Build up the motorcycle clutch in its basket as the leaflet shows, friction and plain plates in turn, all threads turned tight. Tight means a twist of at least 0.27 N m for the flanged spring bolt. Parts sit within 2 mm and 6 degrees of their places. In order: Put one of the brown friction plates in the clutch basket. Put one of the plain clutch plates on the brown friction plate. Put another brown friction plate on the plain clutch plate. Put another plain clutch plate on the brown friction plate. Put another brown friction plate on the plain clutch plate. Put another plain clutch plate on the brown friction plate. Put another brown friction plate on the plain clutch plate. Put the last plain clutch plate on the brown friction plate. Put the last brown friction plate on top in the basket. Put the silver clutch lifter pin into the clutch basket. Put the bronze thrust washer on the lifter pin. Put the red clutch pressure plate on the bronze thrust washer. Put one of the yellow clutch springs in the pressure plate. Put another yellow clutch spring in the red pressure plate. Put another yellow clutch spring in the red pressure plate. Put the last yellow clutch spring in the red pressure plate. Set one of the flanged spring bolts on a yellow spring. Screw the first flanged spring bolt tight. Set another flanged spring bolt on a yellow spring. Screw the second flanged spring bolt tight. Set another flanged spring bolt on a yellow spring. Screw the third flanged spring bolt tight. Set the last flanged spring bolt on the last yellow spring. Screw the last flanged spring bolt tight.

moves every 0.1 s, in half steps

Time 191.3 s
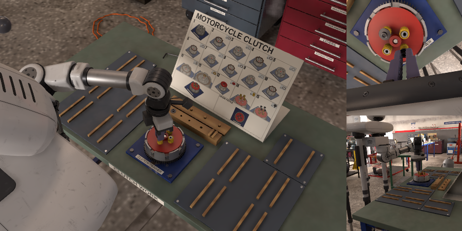C549 R488734430500600500525500403008e401692448

R502504499500570500505
hold
hold
hold
hold
hold
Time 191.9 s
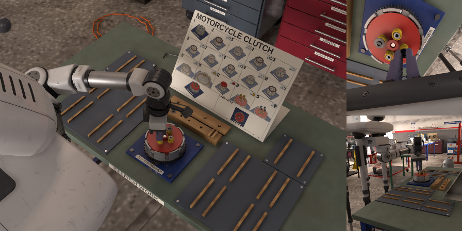C549 R488734430500600500495500400008e402696449

hold
R500502500
R500498500
R500496500500494500500e496488497
R500496500500454500500e495474494
R500498500500412500500
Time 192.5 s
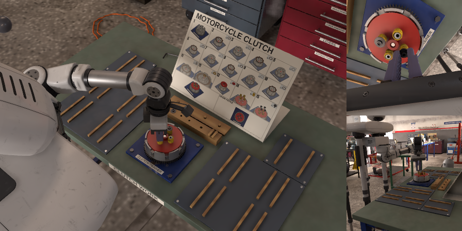C549 R488734429500600500508500400013e402693448

R500500500500390500500e488452486
R500500500499386498500
R500500500499386498500
R500498500500386500500e493448481
R500500500500386500500
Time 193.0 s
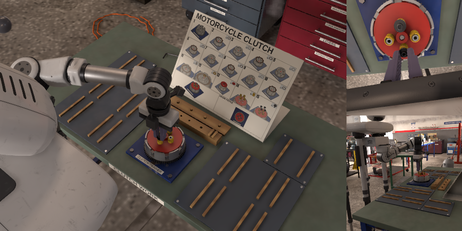C549 R488734429500600499589500455013e399681444

R500500500499386498500e495466485
R498500501499386498500e495484491
R500500500499386498500e498504501
R500500500500386500500e501504502
R500500500500386500500e502506504
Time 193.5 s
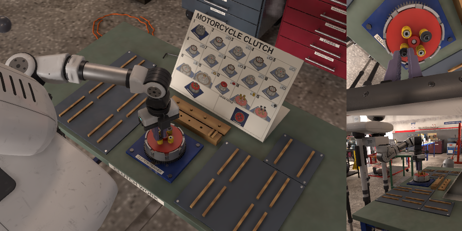C549 R488734429500600499584500554013e399676442

R500500500500386500500e499496498
R500500500499386498500e499498498
R500500500499384498500e498504501
R500500500500384500500e500500500
R500500500500386500500e502498499
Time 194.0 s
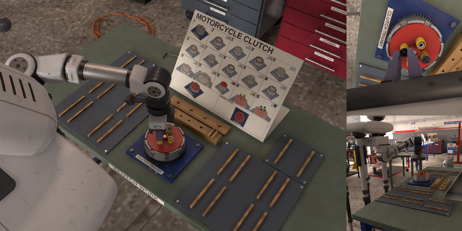C549 R488734429500600499495501600013e399676442

R500500500500386500500e499496498
R500500500500386500500e499504503
R500500500500386500500e498502501
R500500500500386500500e501504502
R500500500500386500500e499494498
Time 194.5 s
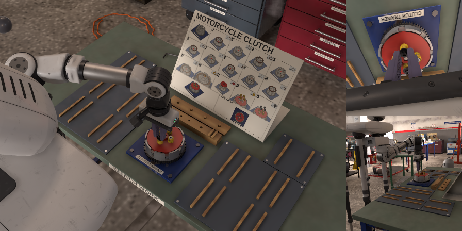C549 R488734429500600499411500546013e399676442

R500500500500386500500e497498499
R500500500500384500500e498504501
R500500500500384500500e500500500
R500500500500386500500e502496499
R500500500500386500500e498492496
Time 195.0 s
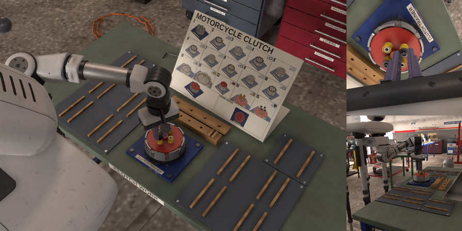C549 R488733429500600499415499447013e399676442

R500500500500394500500
R500500500500432500500
R500500500500474500500
R500500500
hold
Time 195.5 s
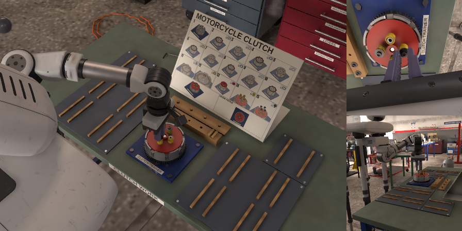C549 R488734429500600499453499412013e399672440

R500500500502500499487
hold
R500500500500500500500
hold
R500500500500508500500
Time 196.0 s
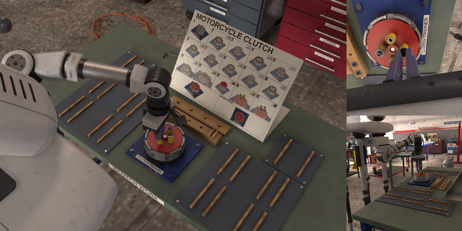C549 R488734430500600499453499412009e398672440

R500500500500548500500e503530514
R500500500500588500500
R500500500500610500500
R499500498500614500500e506556521
R499500498500614500500
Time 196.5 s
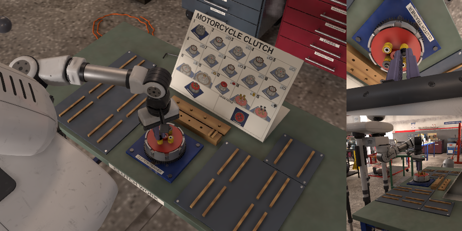C549 R488734430500600500406500467009e399682445

R499500498500614500500
R499500498501614502500e510528511
R499500498501614502500e505516506
R499500498498614501500e500500500
R499500498498614501500e502498499
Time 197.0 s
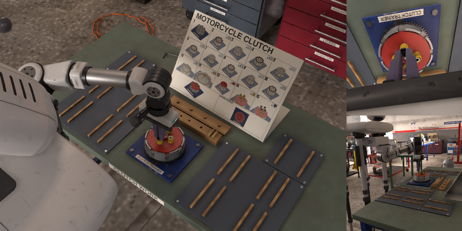C549 R488734430500600499424501565008e400689447

R499500498500614500500e505508502
R499500498500616500500e500502500
R499500498500616500500e500502500
R499500498501614502500e500496500
R499500498501614502500e503500501
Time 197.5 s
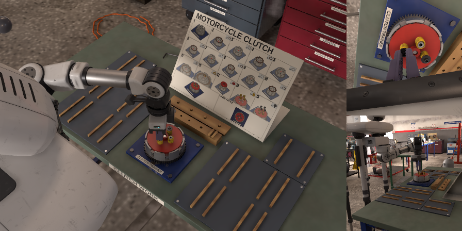C549 R488734430500600499518501598008e401690447

R499500498500614500500e499496498
R499500498500616500500e500502500
R499500498500616500500e499496498
R499500498501614502500e500498500
R500500500501614502500e497494499
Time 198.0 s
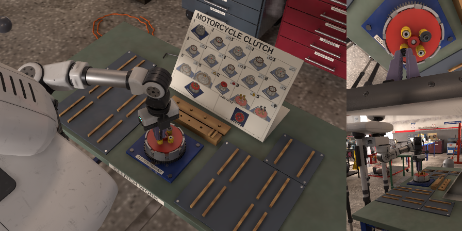C549 R488734430500600500594500534008e401690447

R500500500498614501500
R500500500498614501500e500500500
R500500500500614500500e500500500
R500500500502616499500e498490496
R500500500500616500500e501506502
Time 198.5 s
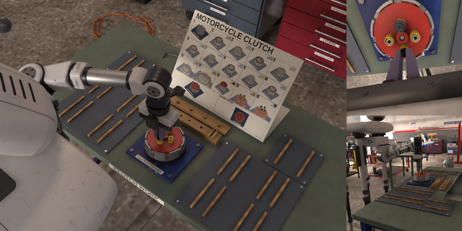C549 R488734430500600499577499436008e401690447

R500500500500614500500
R500500500500614500500
R501500497500606500510
R501500497500568500505
R501500497500526500500
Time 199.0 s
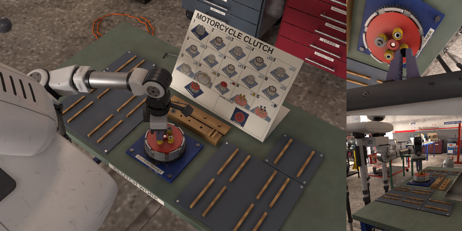C549 R488734430500600499497499400009e403698449

hold
R500500500500500500500
hold
R500500500500492500500
R500500500500454500500
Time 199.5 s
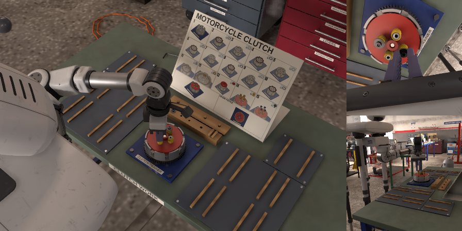C549 R488734429500600499496499400013e403698450

R500500500500412500500
R499500503500390500500e484450486
R499500503500386500500
R500500500500386500500
R500500500499386498500
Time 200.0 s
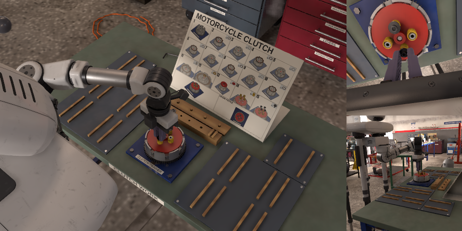C549 R488734429499600499578500437013e400687446

R500500500499386498500
R500498500500386500500e494444479
R500498500500386500500
R500500500500384500500e497478490
R500500500499384498500e499508503
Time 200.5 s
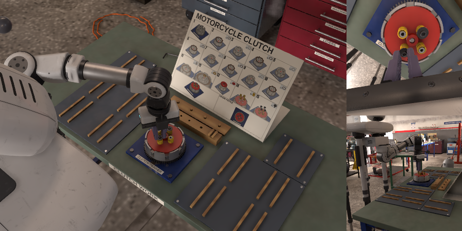C549 R488734429500600499593501536013e399675442

R500500500499386498500e501506502
R500500500500386500500e497508504
R500500500500386500500e501496497
R502500499500386500500e500498500
R500500500500386500500e500498500
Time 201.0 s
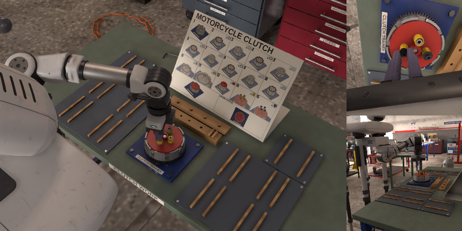C549 R488734429500600499516501599013e399676442

R500500500500386500500e499506503
R500500500500386500500e499496498
R500500500500386500500e497498499
R500500500500386500500e496504502
R500500500500384500500e498502501
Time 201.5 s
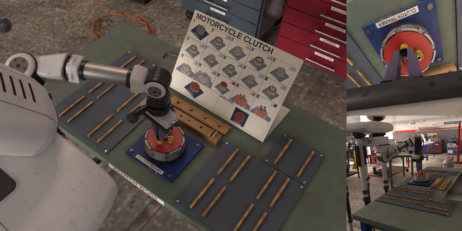C549 R488734429500600499423501564013e399676442

R500500500500384500500e499506503
R500500500500386500500e499494498
R500500500500386500500e500500500
R500500500500386500500e502498499
R500500500500386500500e501504502
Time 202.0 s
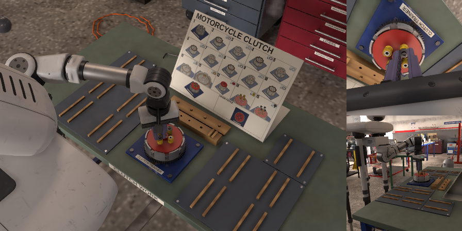C549 R488734429500600499406500466013e399676442

R500500500500386500500
R500500500500394500500e501464484
R500500500500432500500
R500500500500474500500
hold
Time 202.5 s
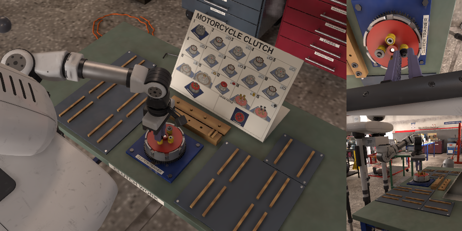C549 R488734429500600499452499412013e399671440

R500500500500500500500
hold
R500500500500500500487
hold
hold
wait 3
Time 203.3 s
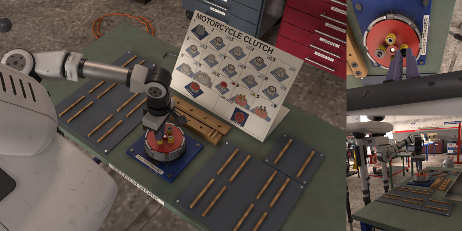C549 R488734429500600499452499412008e399671440

R500500500500508500500
R500500500500546500500
R500500500500588500500e501546520
R500500500500610500500
R500500500500614500500
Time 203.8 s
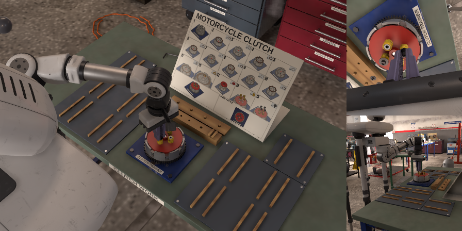C549 R488734430500600499414499448008e399678443

R500500500500614500500e506554521
R501500497500614500500
R501500497500614500500
R499500498500614500500e503520505
R499500498500614500500e502514504
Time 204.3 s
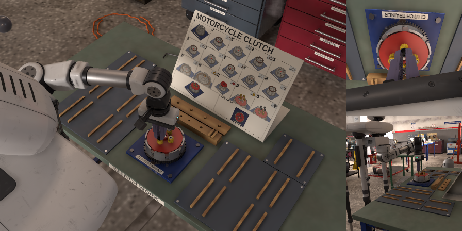C549 R488734430500600500412500548008e401689447

R500500500500614500500e499496498
R499500498498616501500e503502501
R499500498500614500500e498492496
R499500498500614500500
R499500498500614500500e501494497
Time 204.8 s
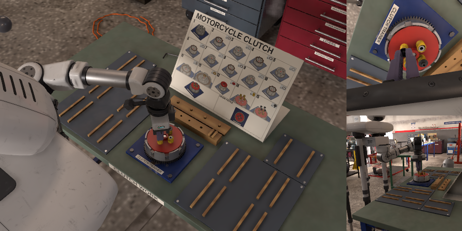C549 R488734430500600500497500600008e401690447

R500500500499616503500e501500502
R500500500501616502500e501488497
R500500500500614500500
R499500498500614500500e500502500
R500500500500614500500e503504501
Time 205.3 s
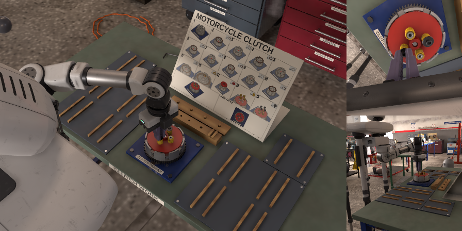C549 R488734430500600499585500553008e401690447

R500500500500614500500e499494498
R500500500500614500500e502498499
R500500500501616502500e502492499
R500500500501616502500e503500501
R500500500500614500500e502498499
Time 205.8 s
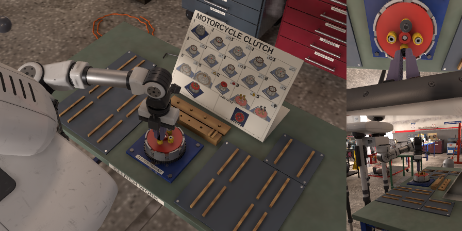C549 R488734430500600499588500453008e401689447

R500500500500614500500e500502500
R500500500500614500500
R502500499500614500500
R501500497500608500510
R501500497500568500506
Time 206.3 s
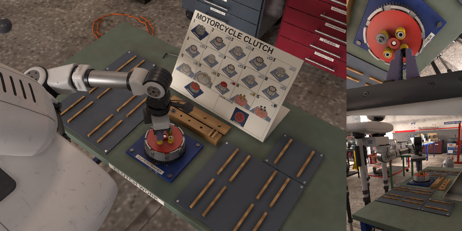C549 R488734430500600499506499400008e402696449

R501500497500526500500
hold
hold
hold
hold
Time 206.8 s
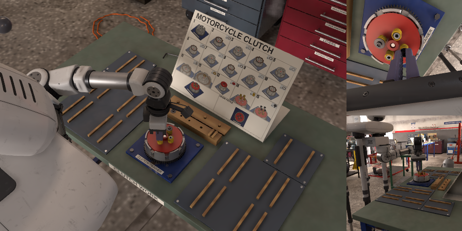C549 R488734430500600499494499400008e403697449

hold
R500500500
hold
R500500500500492500500
R500500500500454500500e493478495
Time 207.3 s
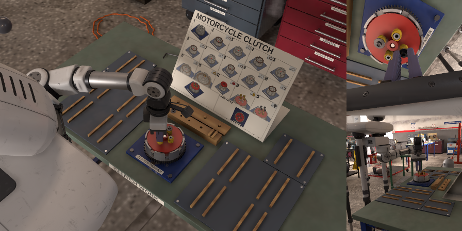C549 R488734429500600499500499400014e403697449

R500500500500412500500
R500500500500390500500
R500500500500386500500e486450485
R498500501500386500500
R498498501500386500500
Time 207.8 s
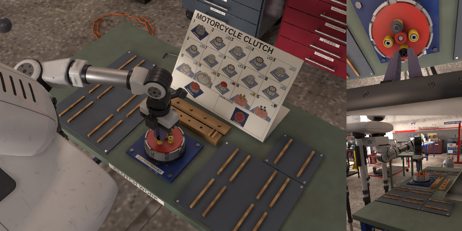C549 R488734429499600499584500446014e400685446

R500500500499386498500
R501500502501386497500
R500500500500386500500e496472488
R500498500500386500500e498480492
R500500500499386498500e499498498
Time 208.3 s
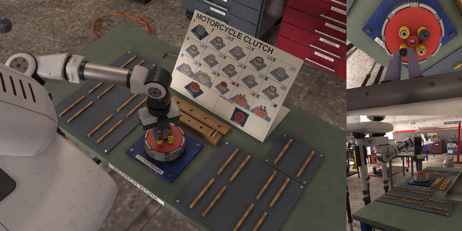C549 R488734429500600499589500545014e399676442

R500500500499384498500e497500499
R500500500500384500500e502506504
R500500500500386500500e502508504
R500500500500386500500e500500500
R500500500500386500500e497498499
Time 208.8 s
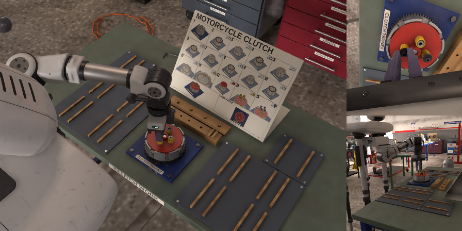C549 R488734429500600499506501600014e399677442

R500500500500386500500e499496498
R500500500499386498500e498506501
R500500500500386500500e499494498
R500500500500386500500e500500500
R500500500500384500500e502498499
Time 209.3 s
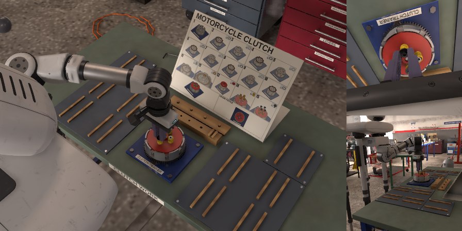C549 R488734429500600499417500556014e399676442

R500500500500384500500e499504503
R500500500500386500500e499494498
R500500500500386500500e502498499
R500500500500386500500e501506502
R500500500500386500500e500500500
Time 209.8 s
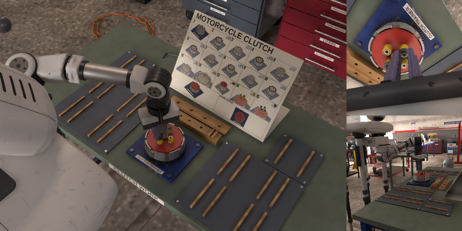C549 R488734429500600499410499456014e399676442

R500500500500386500500
R500500500500394500500
R500500500500432500500e499470485
R500500500500474500500
hold
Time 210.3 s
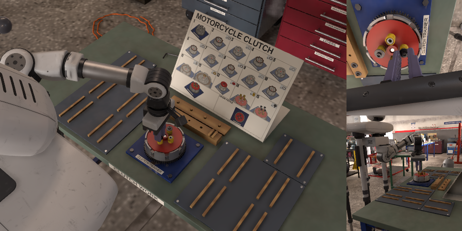C549 R488734429500600499452499412014e399670439

R500500500500500500500
R500500500500500500486
hold
hold
hold
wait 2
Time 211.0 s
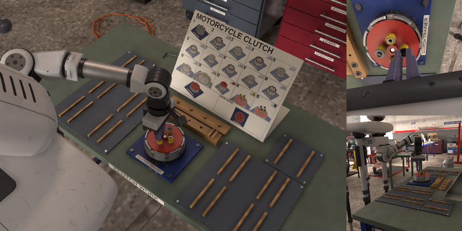C549 R488734429500600499452499412009e399670439

R500500500500508500500
R500500500500546500500
R500500500500586500500
R500500500500608500500e502556526
R500500500500612500500
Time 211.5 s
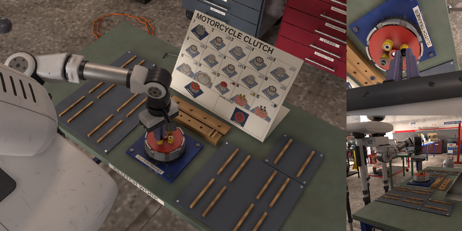C549 R488734429500600499415499448009e399677443

R500500500500612500500
R500500500500612500500e507554519
R500500500500614500500
R500500500500614500500e505528509
R500500500500612500500e502510504
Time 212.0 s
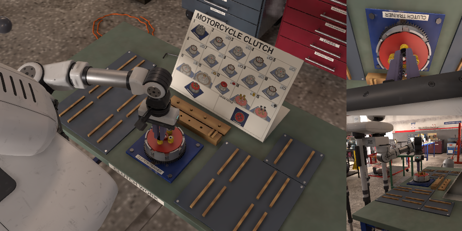C549 R488734430500600499411500546009e401689447

R500500500500612500500e502510504
R500500500500612500500e500502500
R502500499500614500500e500500500
R502500499500614500500e499494498
R502500499500614500500e498500501
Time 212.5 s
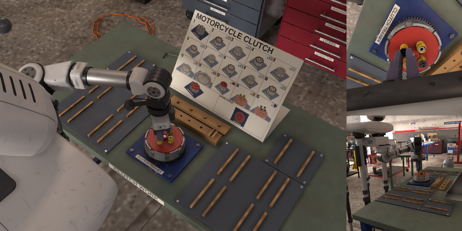C549 R488734430500600499494501600009e401690447

R500500500500612500500e499494498
R500500500500612500500
R502500499500612500500e498500501
R502500499500614500500e501502502
R502500499500614500500e499492498
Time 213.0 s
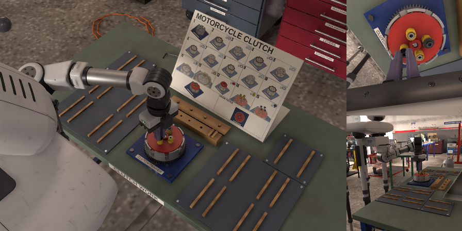C549 R488734430500600499582501557009e401690447

R502500499500614500500e500500500
R499500498500612500500e497500499
R500500500500612500500e501506502
R499500498500612500500e499496498
R502500499500614500500e500498500
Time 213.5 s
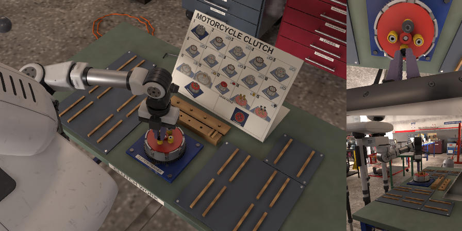C549 R488734430500600499591500459009e401690447

R500500500500614500500e499494498
R500500500500614500500e500500500
R499500498500612500500
R499500498500604500510
R499500498500568500505
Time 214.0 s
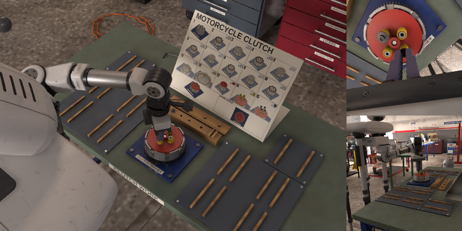C549 R488734430500600499514499401009e402694448

hold
hold
hold
R500500500
hold
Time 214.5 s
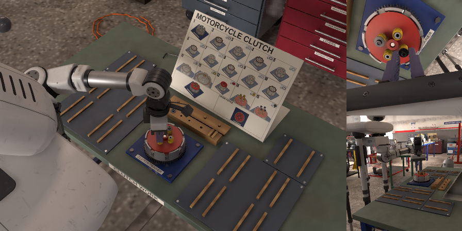C549 R488734429500600499503499400019e402695449

hold
R501500502500492500500
R501500502500454500500
R500500500500412500500e489456488
R500500500500392500500
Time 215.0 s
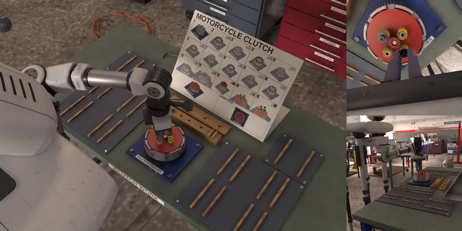C549 R488734430500600499534499406014e401691448

R499500498500388500500
R500500500500386500500
R500500500500386500500
R500498500499386498500e491448478
R500498500499386498500e494474488
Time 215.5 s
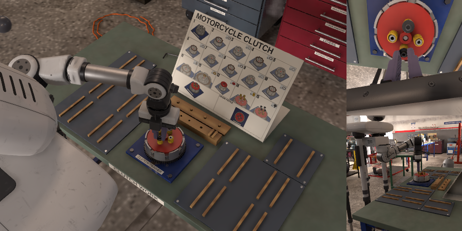C549 R488734429500600499598500481014e399678443

R498500501500386500500e496486493
R501502502500386500500e501502502
R500500500500386500500e500500500
R500498500499386498500e501506502
R500500500499386498500e496496497
